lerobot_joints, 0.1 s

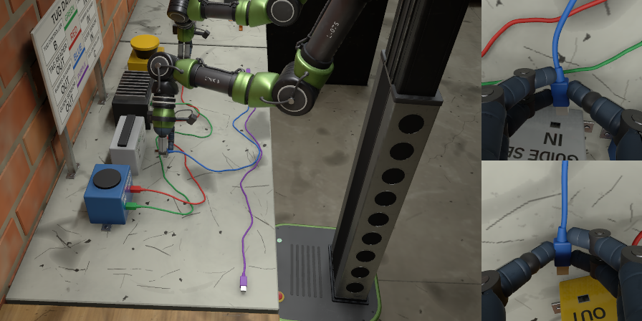R joints 10 17 70 -36 -83 -94, 554 -364 55, 0 7 -100, 6 100 7, 10, tips 0 -13 143, 12 13 146, -12 13 145. L joints -16 11 80 -34 -101 -74, 525 150 73, 4 -8 -100, -6 99 -8, 8, tips 0 12 144, 12 -13 146, -12 -13 146. Torso joints 828. Base. Camera 266 1129 925, 4 -75 -66, -100 -8 4
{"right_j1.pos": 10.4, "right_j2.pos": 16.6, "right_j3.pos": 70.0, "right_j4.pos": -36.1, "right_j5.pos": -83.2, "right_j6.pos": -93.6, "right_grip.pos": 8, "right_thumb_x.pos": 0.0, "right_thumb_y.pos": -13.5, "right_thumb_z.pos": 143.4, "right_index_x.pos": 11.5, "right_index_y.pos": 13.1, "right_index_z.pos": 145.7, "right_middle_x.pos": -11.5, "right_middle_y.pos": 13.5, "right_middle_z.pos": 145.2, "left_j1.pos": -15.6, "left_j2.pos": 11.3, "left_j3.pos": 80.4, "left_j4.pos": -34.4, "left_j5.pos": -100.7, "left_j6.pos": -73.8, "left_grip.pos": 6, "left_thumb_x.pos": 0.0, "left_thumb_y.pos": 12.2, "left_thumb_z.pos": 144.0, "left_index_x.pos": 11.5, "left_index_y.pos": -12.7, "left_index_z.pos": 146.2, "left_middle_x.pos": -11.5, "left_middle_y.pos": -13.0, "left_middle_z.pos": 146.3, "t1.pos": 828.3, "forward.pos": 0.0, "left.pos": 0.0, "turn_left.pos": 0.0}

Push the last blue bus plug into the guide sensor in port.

{"right_j1.pos": 9.2, "right_j2.pos": 19.6, "right_j3.pos": 64.6, "right_j4.pos": -35.2, "right_j5.pos": -76.3, "right_j6.pos": -98.2, "right_grip.pos": 0, "right_thumb_x.pos": 0.0, "right_thumb_y.pos": 2.1, "right_thumb_z.pos": 136.4, "right_index_x.pos": 11.5, "right_index_y.pos": -0.9, "right_index_z.pos": 139.2, "right_middle_x.pos": -11.5, "right_middle_y.pos": 0.5, "right_middle_z.pos": 139.7, "left_j1.pos": -15.1, "left_j2.pos": 15.1, "left_j3.pos": 71.6, "left_j4.pos": -34.9, "left_j5.pos": -92.7, "left_j6.pos": -78.1, "left_grip.pos": 0, "left_thumb_x.pos": 0.0, "left_thumb_y.pos": -9.7, "left_thumb_z.pos": 132.4, "left_index_x.pos": 11.5, "left_index_y.pos": 6.3, "left_index_z.pos": 137.8, "left_middle_x.pos": -11.5, "left_middle_y.pos": 6.1, "left_middle_z.pos": 137.6, "t1.pos": 828.3, "forward.pos": -0.1, "left.pos": 0.0, "turn_left.pos": 0.0}
